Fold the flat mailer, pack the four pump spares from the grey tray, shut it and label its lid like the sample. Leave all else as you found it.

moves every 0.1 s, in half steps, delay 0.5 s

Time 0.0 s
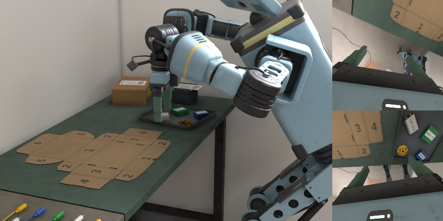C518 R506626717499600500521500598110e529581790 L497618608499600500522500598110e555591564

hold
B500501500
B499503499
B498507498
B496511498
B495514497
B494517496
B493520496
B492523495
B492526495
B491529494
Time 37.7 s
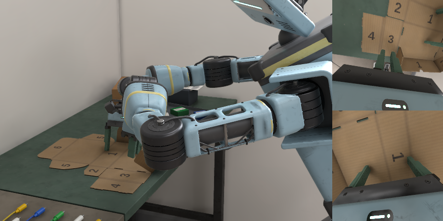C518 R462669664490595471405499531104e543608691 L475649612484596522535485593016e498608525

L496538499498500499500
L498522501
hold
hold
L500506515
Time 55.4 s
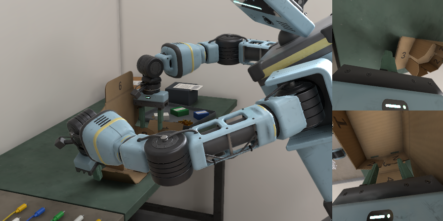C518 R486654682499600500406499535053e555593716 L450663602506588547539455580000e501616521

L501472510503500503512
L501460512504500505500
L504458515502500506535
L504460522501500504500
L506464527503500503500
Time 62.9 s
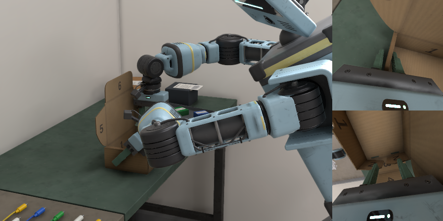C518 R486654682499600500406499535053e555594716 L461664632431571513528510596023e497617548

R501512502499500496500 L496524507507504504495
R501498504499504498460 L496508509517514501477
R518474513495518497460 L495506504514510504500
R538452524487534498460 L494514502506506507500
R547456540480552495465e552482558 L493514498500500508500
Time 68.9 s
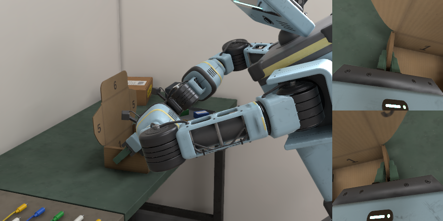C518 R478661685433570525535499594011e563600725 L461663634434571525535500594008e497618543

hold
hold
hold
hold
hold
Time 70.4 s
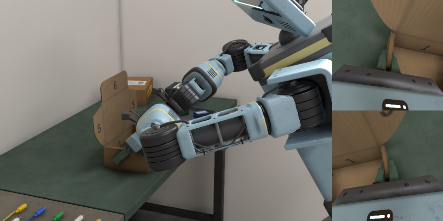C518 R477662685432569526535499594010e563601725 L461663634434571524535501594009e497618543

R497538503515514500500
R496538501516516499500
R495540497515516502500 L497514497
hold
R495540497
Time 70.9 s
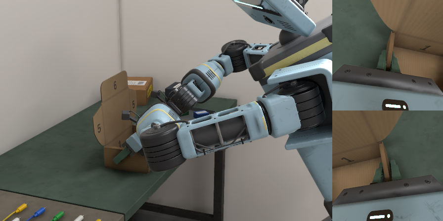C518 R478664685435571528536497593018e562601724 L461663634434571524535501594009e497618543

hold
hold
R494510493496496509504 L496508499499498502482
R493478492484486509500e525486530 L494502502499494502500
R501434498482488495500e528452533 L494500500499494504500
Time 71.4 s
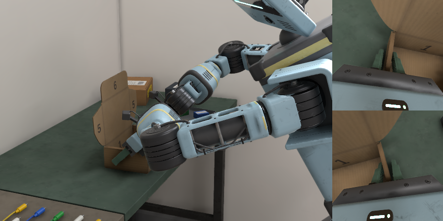C518 R478664686440571537543489590022e559601721 L461664634433570523534502594024e497618544

R516398504481494476540e521428523
R544398514484500473540e531430527
R565416531489502478540
R572434554493504481540
R566446570493506483539
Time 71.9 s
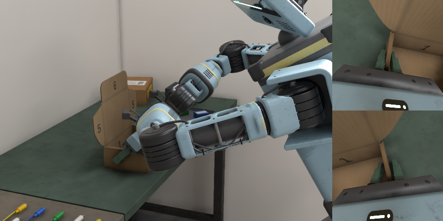C518 R478663685438573529538496592026e561600724 L461663634433571522533502594010e497618544

R555462588493506483500e573482543 L501506498
R545474604493506481500e569488538 L508506493e502502506
R540478609493506483500e563494532 L516506491e499500498
R540480609493506483500e560498526 L522506489
R538478608493506483500e552498520 L522506489
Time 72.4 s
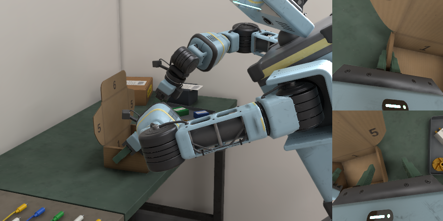C518 R488641690451585518536500593076e573585733 L460663634432570523532501595009e497618544

R537480606493506483500e542498515 L516506491497500503517
R535482600494506485500e534496511 L509506495
R533482592494506487500
R529486579497506488500
R522488562497504490500
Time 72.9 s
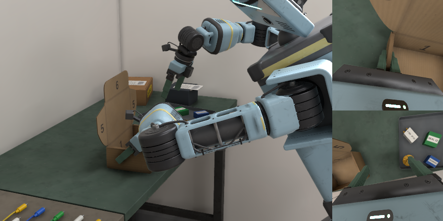C518 R503632718467593514542501591108e591582743 L464663633432570522531501595009e497618543

R513494536498502494500
R503498512
hold
hold
hold
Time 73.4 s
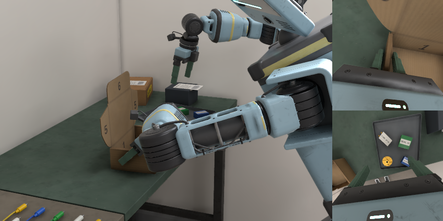C518 R513627744480598510546501589108e600582745 L466663632431569521531502595026e498618543

hold
hold
hold
R492546531502522501463 L497500497500494500500
R487590562506544505500 L495488497499488496500
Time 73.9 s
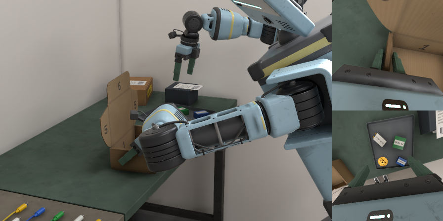C518 R514626748483598509547500588108e600582746 L466663632431569521531502595026e498618543

R488606574506552505500 L499452496496492480500
R489592570504548505500e480526497 L505414490496500464500
R491574557504540505500 L510408470503508453500
R491558542506530505500 L509424452514512448490
R494532523503516503500 L498442436520512446490
R498512509 L488452431522512446490
L478468431523512450492
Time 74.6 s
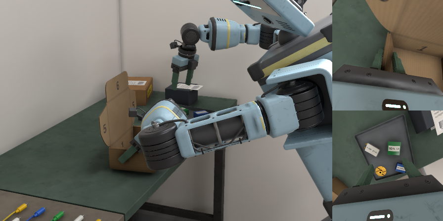C518 R512640759484597516567499574071e598587746 L466659632435574517527501596026e497616545

L471478437522510454494e513498452
L472486448519508463495e508496471
L478488461513508473500
L488494479506504486500
L496498493503500495500
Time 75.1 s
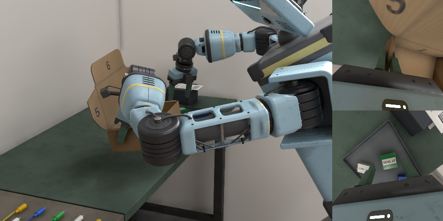C518 R511653768485597521582500557071e595591745 L466640619476592530532478592013e497607528

hold
hold
hold
hold
hold
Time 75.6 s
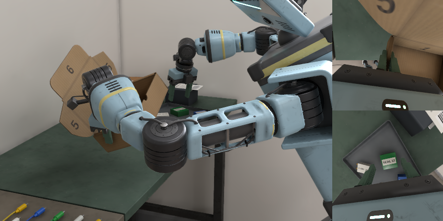C518 R511653768485597521582500557071e595591745 L460636607506590544529457585008e499607521

L502498501
hold
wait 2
L504512520492498515500
L508522541484498532500
L510528555481496541500
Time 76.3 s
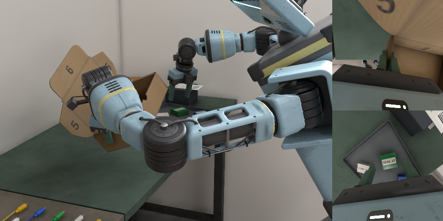C518 R511653768485597521582500557071e595591745 L460636606506590544528456585008e499607521

R500500500500502500500 L509526554481496543500
L510528555482496545500
L510530557482496545500
L512536555484496538500
L510544549486498531500e494512558
L508558533493500519500e499520540
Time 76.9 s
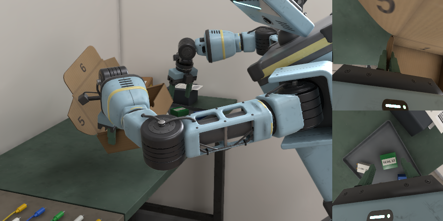C518 R511653768485597521582500557071e595591745 L461640613488593535533470590008e498607525

R500500500 L506566521498500507500
L503558510
L502542501
L502520499
L499508498498500501528
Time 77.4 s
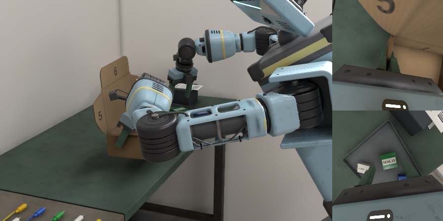C518 R511653768485597521583500556071e595591745 L464648627456587521536496593008e496609540

L499508498
hold
hold
hold
hold
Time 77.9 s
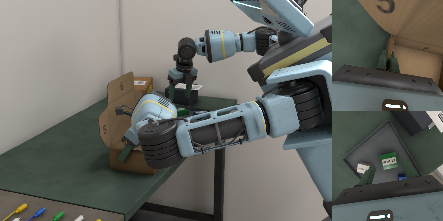C518 R511653768485597521583500556071e595591745 L465661631451585519536499593008e497615543

hold
L499500498500500500500
hold
hold
L500500500
hold
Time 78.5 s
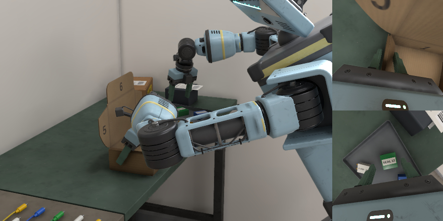C518 R511653768485597521583500556071e595592745 L465662631451585519536500593032e497616543

hold
L497498497508498527503
L494496493514496548488
L497498490509496539500
L498498492501494516490
L498500494497496503490e498492507
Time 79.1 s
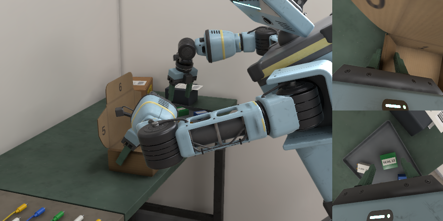C518 R511653768485597521583500556071e595591745 L465662631451585519536500593036e497616543

L497500497498498501490
L498500499500500500493
L500502500500502500493
L500502500500502500495
hold
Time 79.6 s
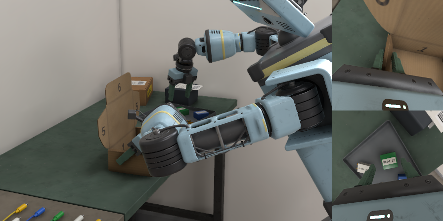C518 R511653768485597521583500556071e595591745 L464662629431569521532503595023e498619540

hold
hold
L500510500496494501508
L500518500496490501500
L499526498
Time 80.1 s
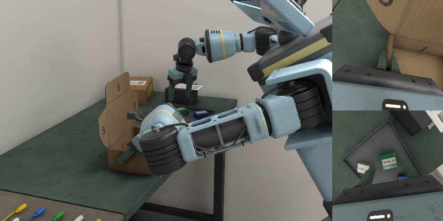C518 R511653768485597521583500556071e595591745 L464662629431569522532502595008e498618540

L499534498498496499508
L499538498496496499500
L499540498494496502500
L499540498494496502508
L499540496493494504512
L496540495490488507500
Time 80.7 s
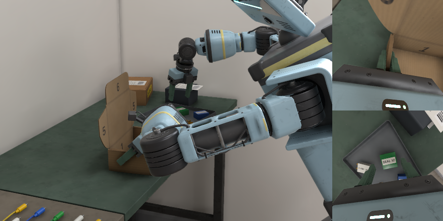C518 R511652768485597521583500556071e595591745 L464663629430569520528501596010e498620541

L496540495486484510500
L496542499486484510500
L496542501489486512500
L496542501491488513500
L496542501
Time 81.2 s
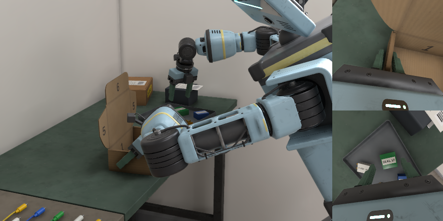C518 R511652768485597521583500556071e595591745 L464664628432571516526504596022e498620542

hold
hold
L496546501
L496550501
hold
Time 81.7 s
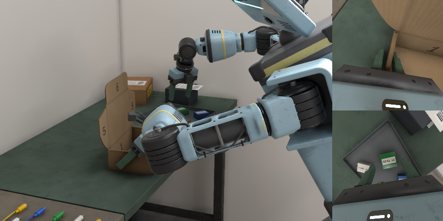C518 R511652768485597521583500556071e595591745 L464665627430572506520511597023e498621547

hold
L498534507507500508503e504512501
L501520512516506506500
L499508511515506508500
L497498505509504510500
L499488502505504509500
L499484502504502507500
L498486501
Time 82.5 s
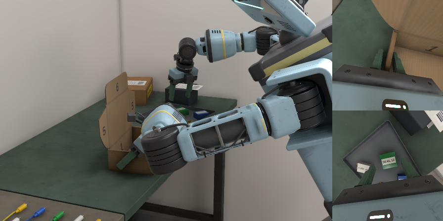C518 R511652768485597521583500556071e595591745 L465665628432573511523506597026e498621546

L498492501
hold
hold
R502532499 L500502500500502500480
R504560499
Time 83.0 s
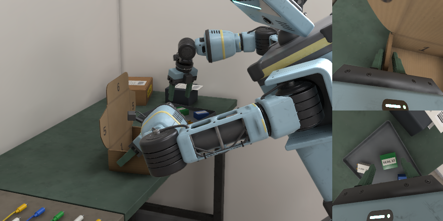C518 R511653768485597521583500556071e595591745 L465662630431570519526500597026e498620542

R504566501
R501552502
R500540500 L500500500
R499528498500498500481
R500516500 L500500500500504500500
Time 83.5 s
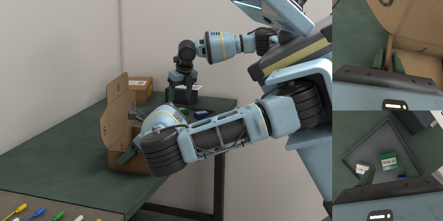C518 R511657768485597521583500556071e595592745 L464662629431570519527500596018e498620542

R500504500500500500500 L500500500500508500504
L500500500500510500500
L501502502500512500500
L501502502500512500500
L500500500500508500521
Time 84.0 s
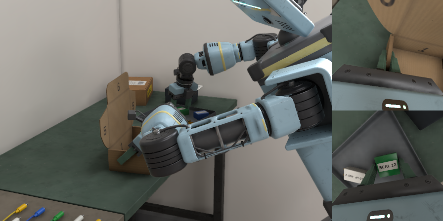C518 R511668768485597521582500557055e594598744 L464662630431570520527500596009e498620541

L500500500
hold
hold
hold
hold
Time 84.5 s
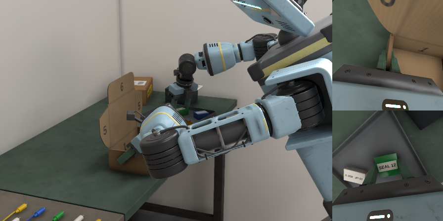C518 R511668768485597521582500557054e594598744 L464662630433569526536499593016e498619538

R499466498e501480502 L501496502500498500500
R497432488e505466503 L501486502499496496500
R486422458500494500500e502466501 L504444493493496477500e493478504
R480436425500490500500e495472497 L508406479491500455506
R473446401500486500500 L507404454499508440500
R471456392500484500500 L501422431514514433500
R469464386500484500500 L482448418522516433500
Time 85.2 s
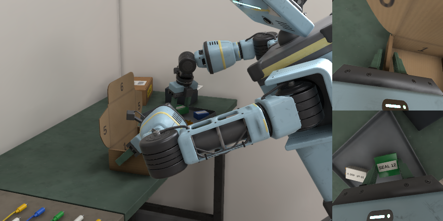C518 R511663768485597521582500557054e594596744 L464661630433570526536500593030e498619538

R467468385500484500500e459478481 L463462417524514439500
R467478385499484498500 L461476430520512448500
R466488383499482498500 L468484447515510460500
R466498383500482500500 L483494470510506476500
R466498383500484500500e441492461 Le498502501
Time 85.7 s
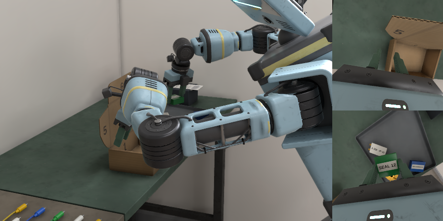C518 R506649748483597520576500565054e592589744 L465643621467590528537486592036e497609531

R466496383498484501500e439486455
R466494383498484501500
R462496384500484500500
R460502385500482500500
R456500386498482501500e436500429
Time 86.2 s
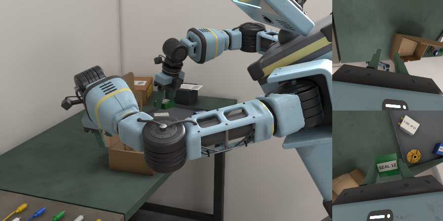C518 R495644713480596517564499577054e578586737 L457636605509589544534455583036e499608523

R454500386498484501500e437496420
R454502386500484500500e442500415
R454502384501482502500e444508408
R455510388501482502500e452510406
R455518394501484502500
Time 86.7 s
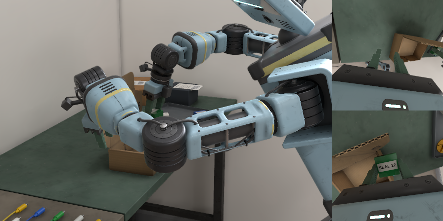C518 R486643685478597514553500585054e561585722 L457636605509589544534456583036e499608522

R465552429500490500500
R476584467
R486592496
R494578502
R500558500e501526496
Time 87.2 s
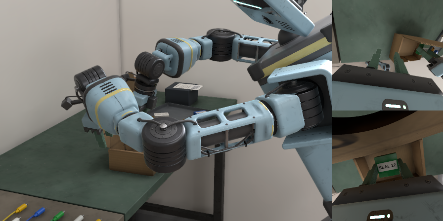C518 R473645652476597510537500593054e545586699 L457636605509589544534456583036e499608522

R501542502
R501520502
hold
R500500500
hold
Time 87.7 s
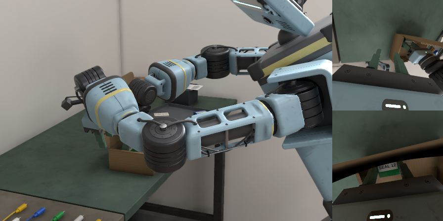C518 R468663645476597509535500594054e541598687 L457636605509589544534456583036e499608523

R500500500500500500512
hold
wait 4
R500494500
R502456499
R506410500500500500485
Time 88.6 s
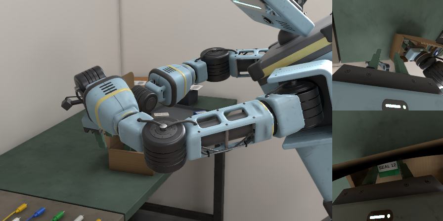C518 R468668645476597509535500594054e541600686 L457636605509589544534456583036e499608522

R513390515500498500500e509436533
R519402536500496500500e516442547
R528440569500492500500e531462577
R536474596499488498500e542484596
R539494614499486498500e552492601
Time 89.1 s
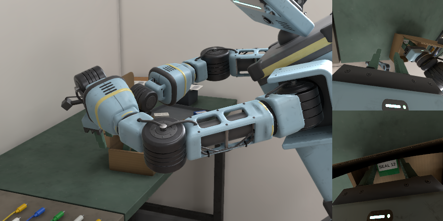C518 R468665645476597509535500594066e541598687 L457636605509589544534456583036e499608522

R540496615499484498500e559494597
R541496611500484500500
R539498612500486500500
R532500616499486498500
R524504618499486498500e560504557
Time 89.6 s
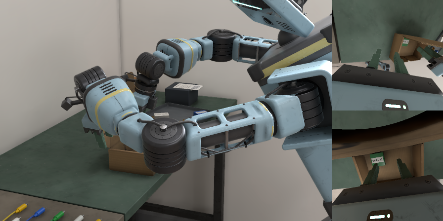C518 R474645658475596508529500596051e547587703 L457636605509589544534456583036e499608522

R516508618500486500500
R512508619500486500500
R514510619500484500500
R511506618500484500500
R512506619500486500500e533504522
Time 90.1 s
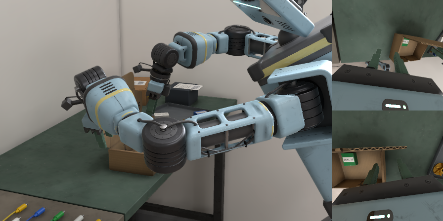C518 R485644689474597504515500599051e565587727 L457636605509589544534456583036e499608522

R513508617500486500500
R513514609500486500500
R513522596500488500500
R513528573502490499500
R512526555502492501500
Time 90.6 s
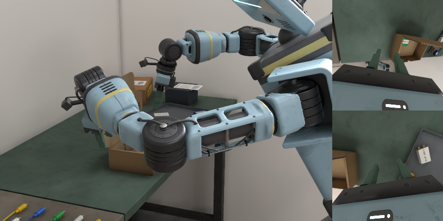C518 R489646717474597500503500600051e578590737 L457636605509589544534456583036e499608522

R507516531
R502506514500498500500
hold
R499500498
R499504498
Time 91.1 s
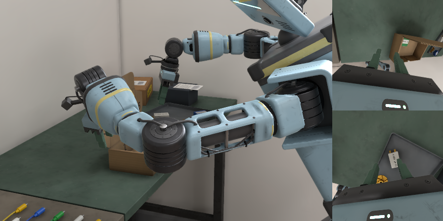C518 R493650748475597497490500599051e583594740 L457636605509589544534456583036e499608522

R499526498
R497554497e493516496
R498562499
R498554499
R499540498
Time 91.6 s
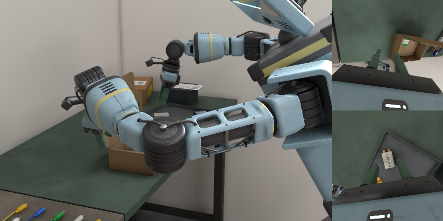C518 R494653752475597497487500599051e584595740 L457636605509589544534456583036e499608522

R500528500
R502516499
R500506500
hold
R500500500500500500482
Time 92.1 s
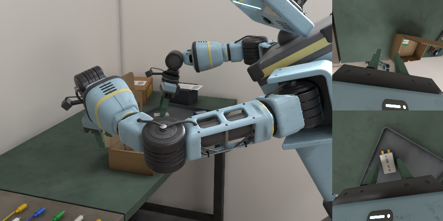C518 R493664751475597497487500599051e582600739 L457636605509589544534456583036e499608522

hold
hold
hold
hold
hold
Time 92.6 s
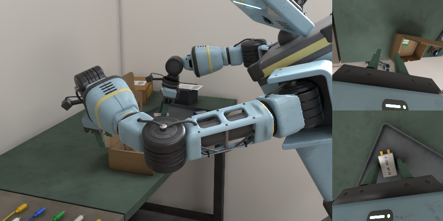C518 R493668751475597497487500599051e582602739 L457636605509589544534456583036e499608522

hold
hold
hold
R502500501
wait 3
R497464497
R497430488
R498418459501506502500
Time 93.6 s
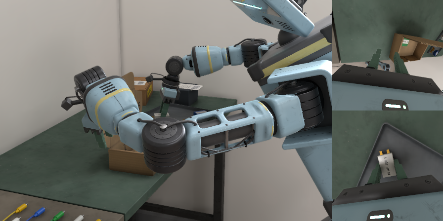C518 R493668751475597497487500599035e582602739 L457636605509589544534456583036e499608522

R501426425500512500500e510460507
R501434402500516500500e501458502
R497446390500518500500e490464495
R495462383500518500500
R493478381499520498500
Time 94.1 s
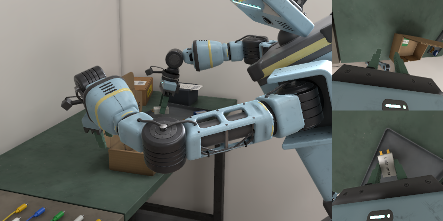C518 R493659750474597497488500599035e583599740 L457636605509589544534456583036e499608522

R489488382499520498500
R484492382500518500500e448482465
R484496380500518500500
R483496378500520500500
R476502380499520498500
